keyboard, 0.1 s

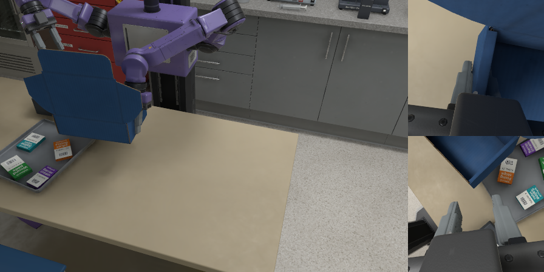R -498 562 1107, 39 83 -40, -72 0 -70, 44. L -223 743 915, -8 91 -40, -98 0 20, 13. Base. Camera 1716, 0 64 76, 100 0 0

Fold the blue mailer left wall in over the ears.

L> x7 B 0 0 2.9
